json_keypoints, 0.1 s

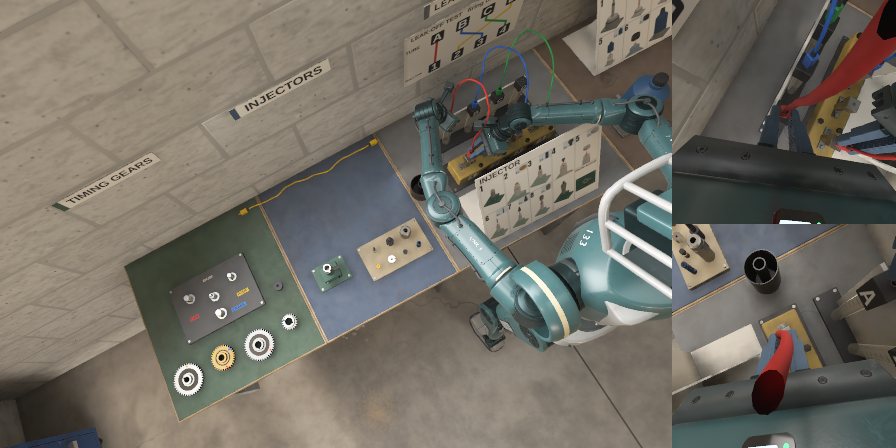R 532 31 152, 15 48 -86, 97 -24 3, 14. L 662 46 200, 16 -52 -84, -96 -26 -2, 14. Base. Camera 85 547 1535, 31 -1 -95, -46 -88 -14
{"right": {"points": [514.2, -26.3, 256.1, 515.6, 35.6, 151.9, 548.1, 27.4, 152.9]}, "left": {"points": [642.5, 108.8, 300.6, 645.4, 41.7, 199.8, 677.8, 50.5, 200.4]}, "base": [0.0, 0.0, 0.000]}

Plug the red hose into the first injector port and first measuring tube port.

{"right": {"points": [515.3, -25.1, 251.1, 522.3, 34.9, 146.9, 541.7, 30.1, 147.4]}, "left": {"points": [643.5, 106.8, 293.4, 652.1, 42.3, 192.0, 671.4, 47.5, 192.3]}, "base": [0.0, 0.1, 0.000]}
